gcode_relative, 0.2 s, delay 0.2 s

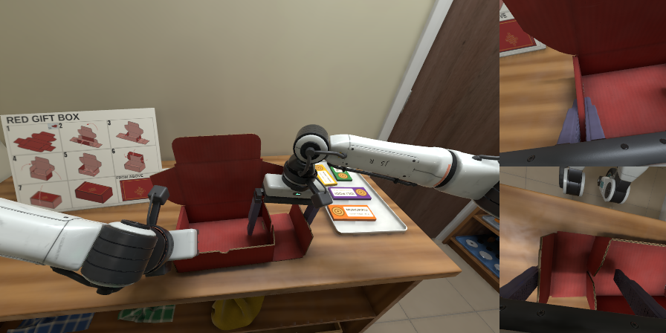R 453 -124 29, 1 18 -98, 3 98 18, 128. L 451 120 24, 58 -1 -82, -2 -100 0, 9. Base. Camera 157 -12 448, 81 -11 -57, -14 -99 0

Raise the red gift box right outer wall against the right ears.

T1 G91 G1 X0.1 Y4.6 Z16.7 A1.9 B-0.2 C0.0 S128.0
T2 G91 G1 X0.0 Y0.0 Z0.0 A0.0 B0.0 C0.0 S0.0
